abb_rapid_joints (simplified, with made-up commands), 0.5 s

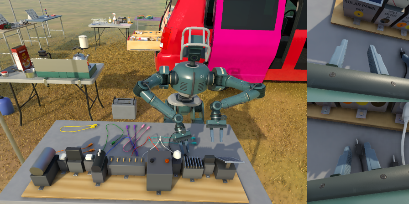R joints 100 30 -123 103 -133 41 77, 560 -83 37, 59 24 -77, 38 -92 0, 27. L joints 100 33 -107 111 -128 71 89, 538 101 117, 65 0 -76, -1 -100 0, 42. Torso joints 310. Base. Camera 1382 -291 894, -85 0 -52, -1 100 2
T_ROB_R: MoveAbsJ [100.1,30.3,-123.4,102.6,-132.8,40.7,76.8], v10, fine, tool0;
T_ROB_R: g_MoveTo 26.9;
T_ROB_L: MoveAbsJ [100.2,32.7,-107.5,111.4,-128.2,70.8,89.1], v10, fine, tool0;
T_ROB_L: g_MoveTo 41.9;
Set_torso [310.2];
Set_base [0.0,0.0,0.0];

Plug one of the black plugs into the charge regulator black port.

T_ROB_R: MoveAbsJ [97.0,29.3,-124.1,100.7,-136.6,39.4,78.8], v50, fine, tool0;
T_ROB_L: MoveAbsJ [100.1,32.7,-107.5,111.4,-128.3,70.7,89.1], v10, fine, tool0;
Set_base [0.0,-0.1,0.0];
